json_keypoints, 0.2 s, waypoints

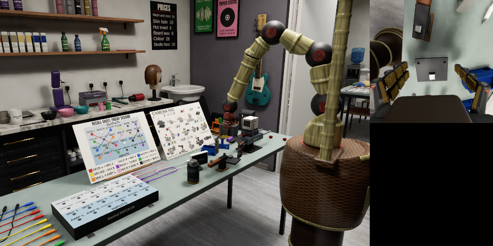R 479 94 47, 0 0 -100, 99 12 0, 121. Base. Camera -240 1340 629, 61 -74 -27, -77 -64 -1
{"arm": {"points": [479.2, 94.4, 166.7, 409.0, 85.6, 46.8, 549.3, 102.6, 46.7]}, "base": [0.0, 0.0, 0.000]}

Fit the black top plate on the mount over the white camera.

{"arm": {"points": [478.4, 93.5, 164.8, 408.4, 85.0, 44.7, 548.7, 102.0, 44.9]}, "base": [-0.1, -0.2, 0.000]}
